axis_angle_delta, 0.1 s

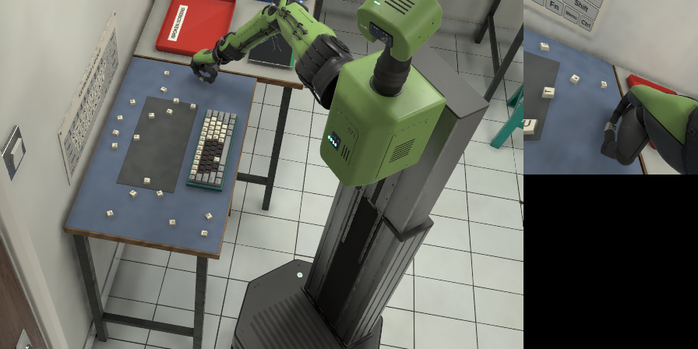R 55 -727 20, -1 0 -100, 35 -94 0, 5, tips 18 32 107, 18 60 108, 6 44 66, -10 42 58. Base. Camera 824 611 1517, -39 -48 -79, -85 52 10

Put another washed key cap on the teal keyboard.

position: -0.1 0.1 2.7; gripper: 0.2; thumb: -0.1 0.1 -0.1; index: 0.0 -0.4 -0.2; middle: 0.0 0.0 0.1; ring: 0.0 0.0 0.1
base: 0.0 0.0 0.0
